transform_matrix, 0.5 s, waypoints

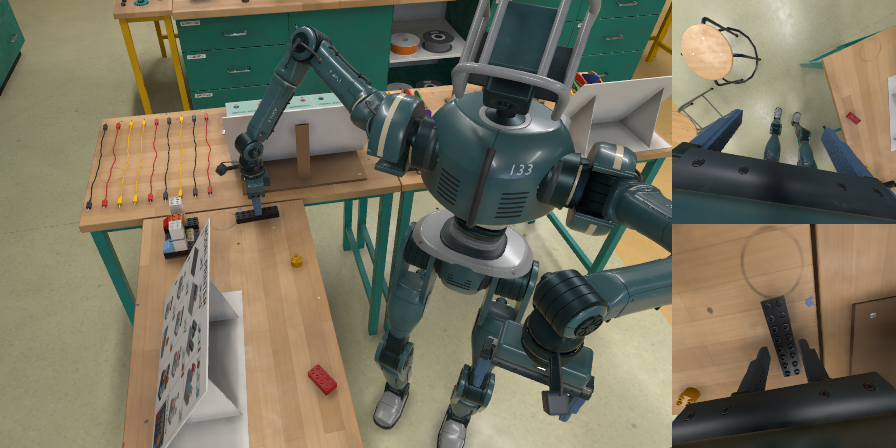R 53 -610 47, 0 0 -100, -77 -64 0, 41. L 530 160 371, 0 0 -100, 0 -100 0, 110. Base. Camera 969 69 1044, -66 -30 -69, -43 90 1
right matrix: 0.638 -0.770 -0.003 0.053 -0.770 -0.638 -0.001 -0.610 -0.001 0.003 -1.000 0.047; gripper: 0.041
left matrix: 1.000 0.000 0.000 0.530 0.000 -1.000 0.000 0.160 0.000 0.000 -1.000 0.371; gripper: 0.110
base: 0.000 0.000 0.000

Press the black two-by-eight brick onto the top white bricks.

right matrix: 0.651 -0.759 -0.003 0.054 -0.759 -0.651 -0.001 -0.612 -0.002 0.003 -1.000 0.033
